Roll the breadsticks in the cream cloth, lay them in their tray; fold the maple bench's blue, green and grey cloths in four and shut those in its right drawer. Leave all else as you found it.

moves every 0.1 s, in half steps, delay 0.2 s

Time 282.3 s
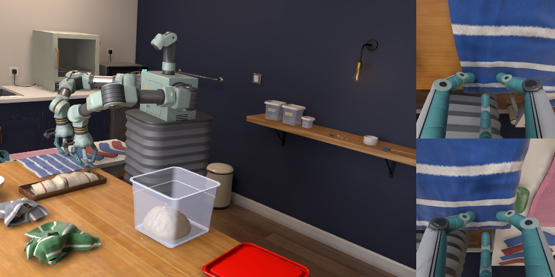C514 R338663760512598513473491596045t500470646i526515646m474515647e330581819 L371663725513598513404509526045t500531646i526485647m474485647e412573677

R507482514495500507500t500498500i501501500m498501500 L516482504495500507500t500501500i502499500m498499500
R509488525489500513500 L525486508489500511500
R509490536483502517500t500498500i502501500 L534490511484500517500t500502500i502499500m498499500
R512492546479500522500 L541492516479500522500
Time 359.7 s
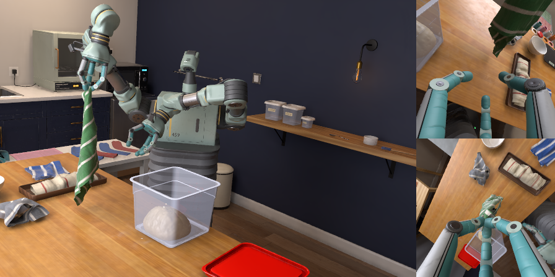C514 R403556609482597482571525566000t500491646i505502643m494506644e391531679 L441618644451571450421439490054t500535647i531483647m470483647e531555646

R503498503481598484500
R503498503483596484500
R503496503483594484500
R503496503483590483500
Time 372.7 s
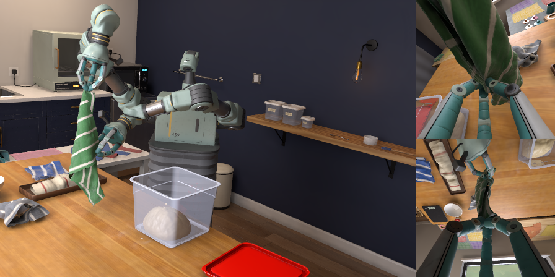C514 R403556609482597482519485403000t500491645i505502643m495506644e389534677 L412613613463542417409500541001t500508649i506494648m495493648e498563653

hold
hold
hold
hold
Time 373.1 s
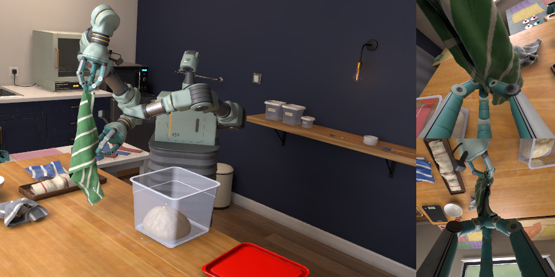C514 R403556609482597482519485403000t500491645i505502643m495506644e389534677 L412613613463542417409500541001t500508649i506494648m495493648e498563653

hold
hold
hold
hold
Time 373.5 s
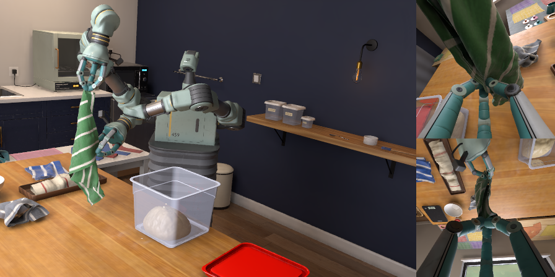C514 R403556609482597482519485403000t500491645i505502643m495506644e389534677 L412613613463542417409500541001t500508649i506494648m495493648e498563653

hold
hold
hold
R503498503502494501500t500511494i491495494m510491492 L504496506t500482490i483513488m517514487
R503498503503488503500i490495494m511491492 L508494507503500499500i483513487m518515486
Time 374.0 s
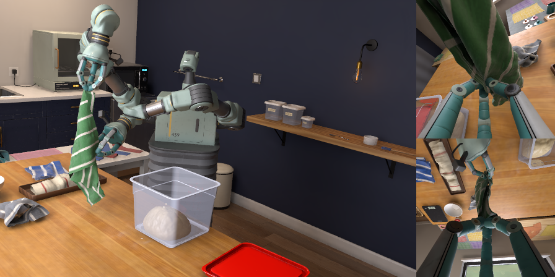C514 R403556609482597482519485403000t500491645i505502643m495506644e389534677 L412613613463542417409500541001t500508649i506494648m495493648e498563653

R503498503503480503500 L511492511
R503498503504474506500 L513490511505502498500
R503498503504470506500 L514492514505502498500
R503498503506466507500 L514490514508502497500
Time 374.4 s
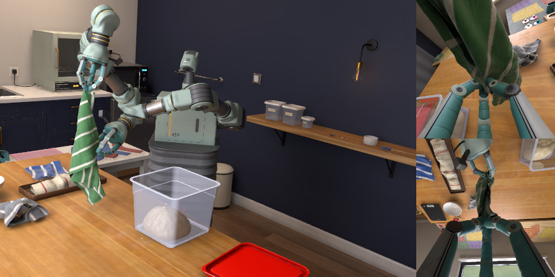C514 R403556609482597482526487404000t500491645i505502643m495506644e389534677 L412613614463543417409500541001t500508649i505494648m495493648e499562653

R503498503508462507500 L516490515508502497500
R503498503508460507500 L517488517508502497500
R503500503508458507500 L518488520509502495500
R505500504508456507500 L519486518509502495500
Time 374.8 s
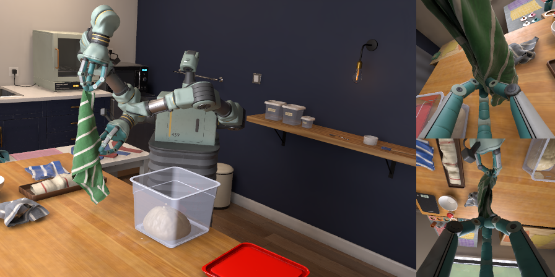C514 R403557609482597482544491411000t500491645i505502643m495506644e390533677 L414612616463547420409500542001t500508649i505494648m495493648e502560652

R503500503510456508500 L519486518510500496500
R503498503510456508500 L519486518510502496500
R503498503509456510500 L518488520510502496500
R503498503507456509500m511491492 L519486518509502495500
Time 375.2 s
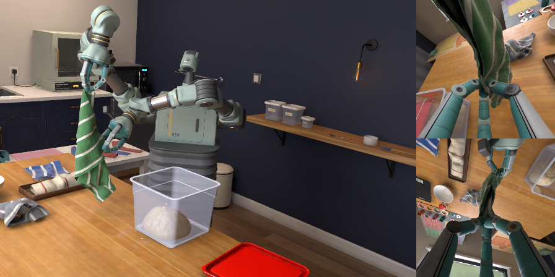C514 R403557609482597482564498424000t500491645i505502643m495506644e390533678 L417610618464552423410500543001t500508649i505494648m495493648e504558652

R503500503508456507500 L519486518508502497500
R503500503508458507500 L519486518508502497500
R503500503508460507500 L516488519509502495500
R503500503508460507500 L516486519510502496500
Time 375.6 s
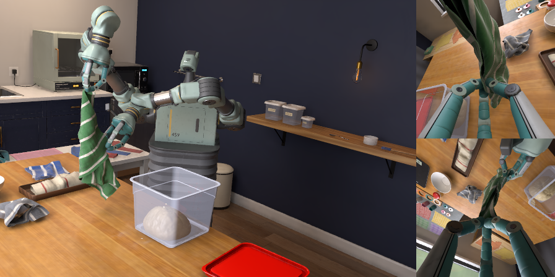C514 R403557609482597482581504442000t500491645i504502643m494506644e390532678 L419609621464556426410500544001t500508649i505494648m495493648e507556652

R503502503508460507500 L517486517510502496500
R503502503508458507500 L519484518510502496500
R503502503508458507500 L518484520510502496500
R502502505508456507500 L517484522509502495500
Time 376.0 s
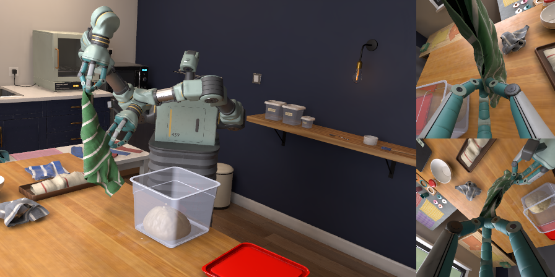C514 R403558609482597482592510461000t500491645i504501643m494506644e390532679 L421607624465561429411500545001t500508649i505494648m495493648e510554652

R500502504507456509500 L517484522509502495500
R500502504507456509500 L517482522511502494500
R500502504507456509500 L517482522511502494500
R502504505508456507500 L517482522511502494500
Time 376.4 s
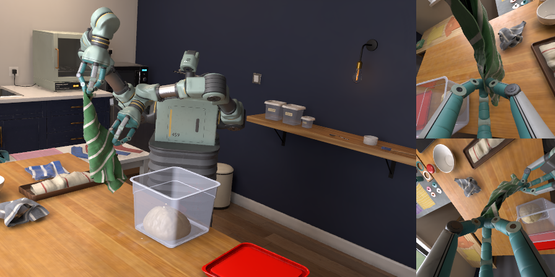C514 R403559610482597482598516485000t500491645i504501643m494506644e389532679 L424605627465566433411500546001t500508649i505494648m495493648e512552652

R502504505508456507500 L515482521510502496500
R500502504508458507500 L515484521510502496500
R500502504508460507500 L515484521510502496500
R500502504508462507500 L514484519509502495500
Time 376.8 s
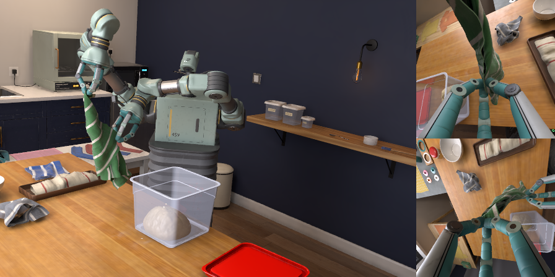C514 R403560610482597482597520510000t500491645i504501643m494506644e388532680 L426603630467571438412500547001t500508649i505494648m495493648e514550653

R502502505508464507500 L514484519508502497500
R502502505506468507500 L513486516508502497500
R502502505504470506500 L513488516508502497500
R502502505505474504500 L511488515
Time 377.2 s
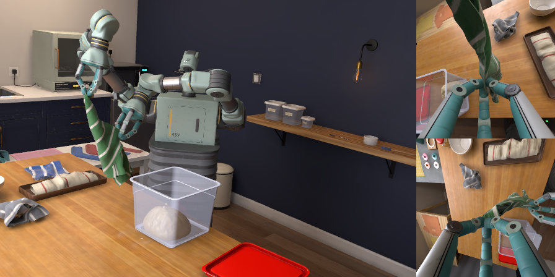C514 R402560610482597482592523531000t500491645i504501643m494506644e388531681 L428601633468575442412500548001t500508649i505494648m495493648e515548653

R501500503505478504500 L508490512505502498500
R501500503503484503500 L507492509
R503498503501490503500 L506494507503500499500
hold
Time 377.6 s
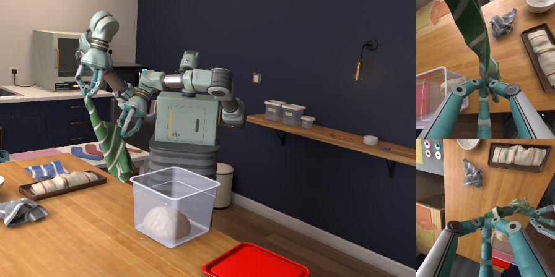C514 R402561610482597482586524545000t500491645i504501643m494506644e388531681 L429600635469577445413499549001t500508649i505494648m495493648e516547654

hold
hold
hold
hold
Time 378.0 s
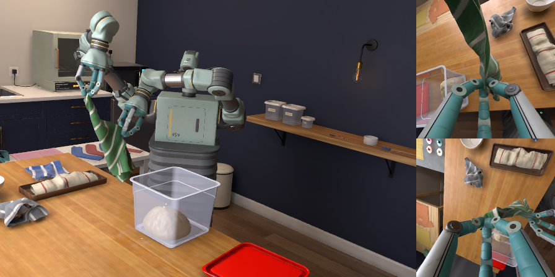C514 R402561610482597482584525548000t500491645i504501643m494506644e387531681 L430600636469578446413499549001t500508649i505494647m495493648e516547654

hold
hold
hold
hold
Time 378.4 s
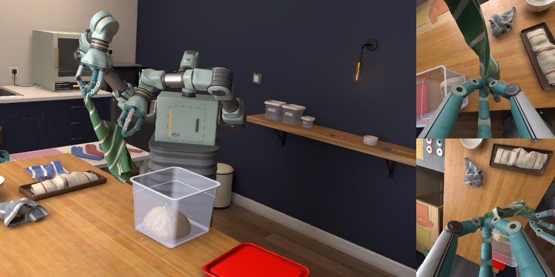C514 R402561610482597482584525548000t500491645i504501643m494506644e387531681 L430600636469578446413499549001t500508649i505494647m495493648e516547654

hold
hold
hold
hold
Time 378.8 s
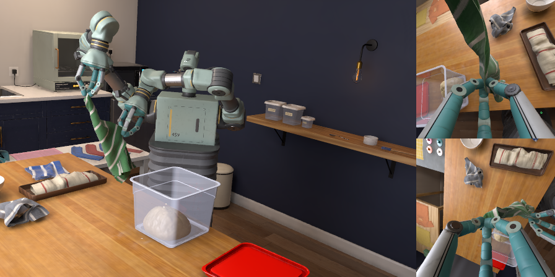C514 R402561610482597482584525548000t500491645i504501643m494506644e387531681 L430600636469578446413499549001t500508649i505494647m495493648e516547654

hold
hold
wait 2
R503498503502494501500 L505494504
R503500503504488501500 L504492506501502498500
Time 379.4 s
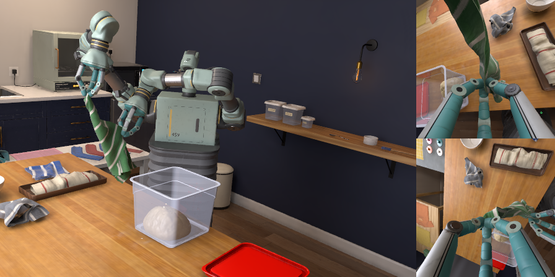C514 R402561610482597482584525548000t500491645i504501643m494506644e387531681 L430600636469578446413499549001t500508649i505494647m495493648e516547654

R501502503505480504500 L505490509503502499500
R500502504505476504500 L507490509503502497500
R500504504505472504500 L509490510
R500504506507468505500 L508488512503500497500
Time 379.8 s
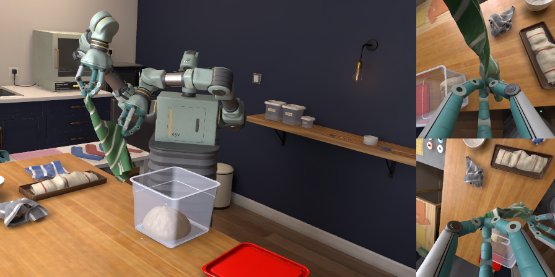C514 R402562610482597482579525555000t500491645i504501643m494506644e387531681 L430599636469579447413499549001t500508649i505494647m495493648e517547654

R500506506507466505500 L508486512505500498500
R500506506509462506500 L507486514506502496500
R500506504509460506500 L510486513506502496500
R500506504509458506500 L509486514506502496500
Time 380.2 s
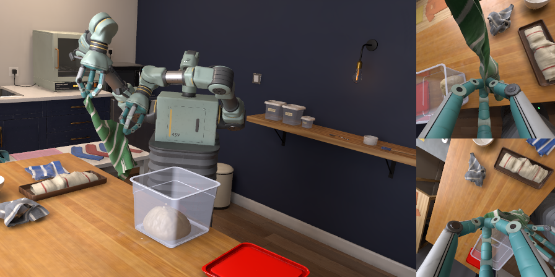C514 R402563611483597483567524570000t500491645i504501643m494506644e386532682 L431597638470581449413500550001t500508649i505494647m495493648e517545655

R500506504509456506500 L509484514506502496500
R500508506509454506500 L509482514506502496500
R500508506509452506500 L511482515506502496500
R500508506510452506500 L511484515506502496500
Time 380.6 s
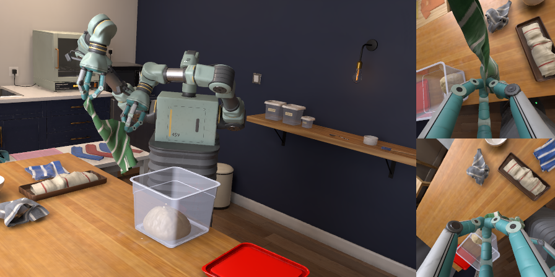C514 R401565611484597483547522585000t500491645i504501643m494506644e386532682 L432595640472583452414500551001t500508649i505494647m495493648e518544655

R500508506510452506500 L511484515508502497500
R502508505508454507500 L509484514508502497500
R502508505509454506500 L509484514508502497500
R502508505509454506500 L509484514506502496500
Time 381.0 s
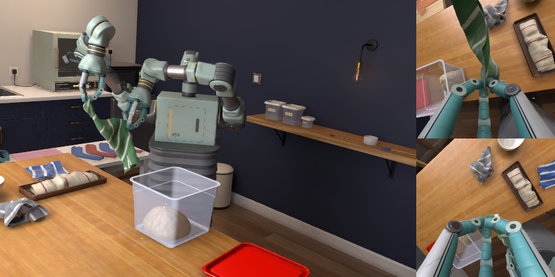C514 R401567612484598485522519596000t500491645i504501643m494506644e385532682 L433593642473585456414500552001t500508649i505494647m495493648e518543656

R500508506509456506500 L509486514506502496500
R500508506509456506500 L510486513506502496500
R500508504507458505500 L510486513506502496500
R500508504507458505500 L508484512506504496500
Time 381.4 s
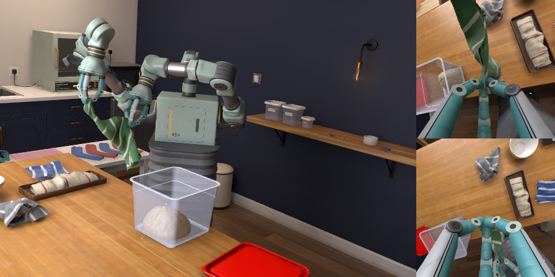C514 R401568612485598485497514599000t500491645i504501643m494506644e384533683 L434591644474588459415500553001t500508649i505494647m495493648e519542657

R500508504507456505500 L508484512509504495500
R502508505509454504500 L507486514509504495500
R502508505509454504500 L509486514509502495500
R502510505509452504500 L509486514509502495500
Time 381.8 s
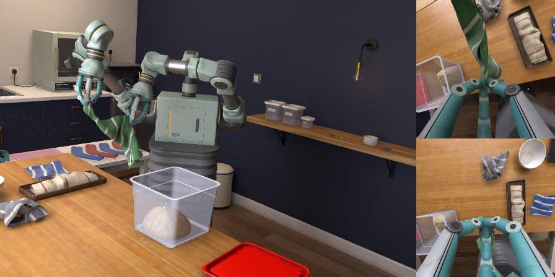C514 R400570612486598486473510596000t500491645i504501643m494506644e383533683 L435589646476590463416500554001t500508649i505494647m495493648e519541658

R502510505509452506500 L509486514509502495500
R502510505509450506500 L509486514509502493500
R502510505507450503500 L507486514509504493500
R504510506507452503500 L510486513509504493500
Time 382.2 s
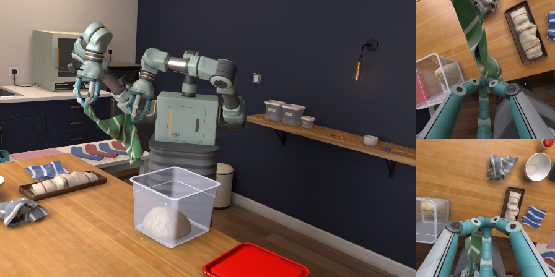C514 R400572613487598487448504585000t500491645i504501643m494506644e382534683 L436588648478592468417500555001t500508649i505494647m495493648e519540659

R504510506507452503500 L508484512509504495500
R504510506507454503500 L508486512509504495500
R502510505507456503500 L508486512507502494500
R502510505507458503500 L508488512507502494500
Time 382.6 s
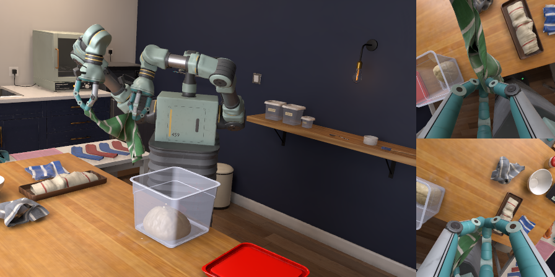C514 R400574613489599488427500568000t500491645i504501643m494506644e381535683 L437586650481595473418500557001t500508649i505494647m495493648e518539660

R502508505506460502500 L508488512507502494500
R502508505506464502500 L508488512509502495500
R502506505506468502500e494514489 L506490511
R503506503504472501500 L507492509506502496500
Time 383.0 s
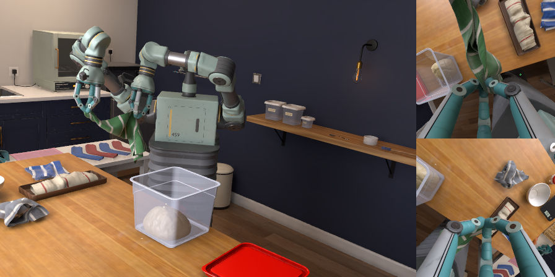C514 R400576614490599489414496550000t500491645i504501643m494506644e380535683 L438584651484596477418500558001t500508649i505494647m495493648e517538661

R503504503504476501500 L506492507
R503502503502480501500 L504492506503502497500
L504494506
hold
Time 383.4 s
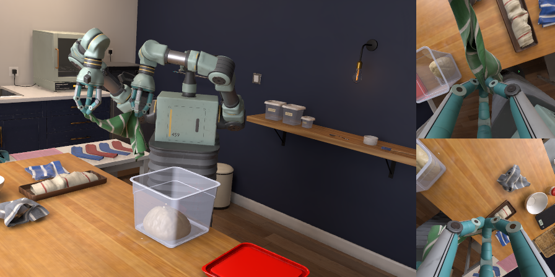C514 R400578614490599490407495537000t500491645i504501643m494506644e379537682 L439583652486597480419500559001t500508649i505494647m495493648e517537661

hold
hold
hold
hold
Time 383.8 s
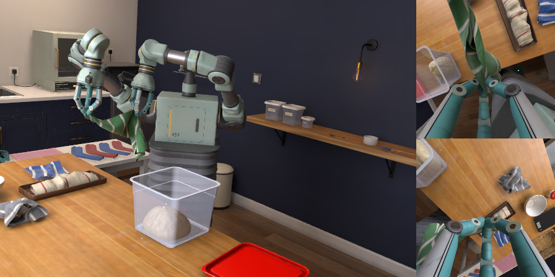C514 R400578614491599490406495534000t500491645i504501643m494506644e379537682 L439583652486597481419500559001t500508649i505494647m495493648e517537661

R503496503
hold
hold
hold
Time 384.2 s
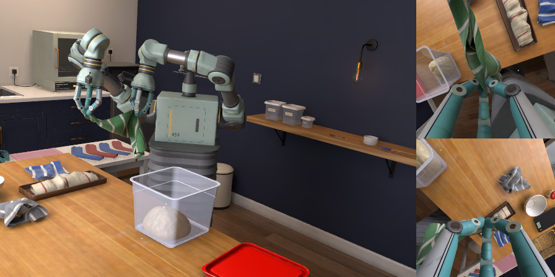C514 R400578614491599490406495535000t500491645i504501643m494506644e379537682 L439583652486597481419500559001t500508649i505494647m495493648e517537661

hold
L505498504t500483491i484512489m516514488
L506498507t500486492i487510491m513512490
L509498510t500487494i489509493m511511492
L512498513t500488494i491508494m510510493
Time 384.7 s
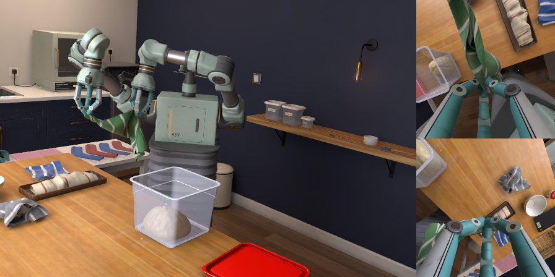C514 R400578614491599490406495535000t500491645i504501643m494506644e379537682 L439583653486597481419500559001t500508649i506494648m495493648e517537661

L514496514t500489495i492507495m509509494
L516496515t500490495m508509494
L516496515i493507495
L516498515t500491496m507508495
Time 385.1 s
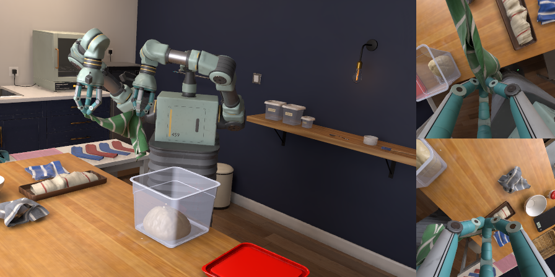C514 R400578614491599490406495535000t500491645i504501643m494506644e379537682 L441583654486597481419500559001t500508649i506494648m495493648e519536661

L514498514i494506496
L514498514m506508495
L513498511
L509496510
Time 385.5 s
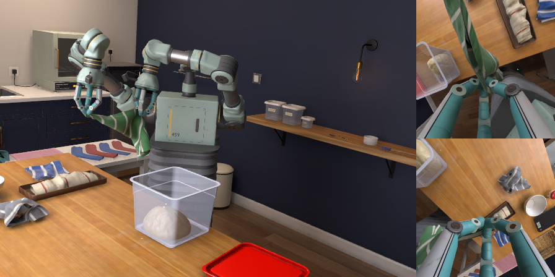C514 R400578614491599490406495535000t500491645i504501643m494506644e379537682 L443583656486597481419500559001t500508649i506494648m495493648e520536661

Lm506508496
hold
L505498504
hold
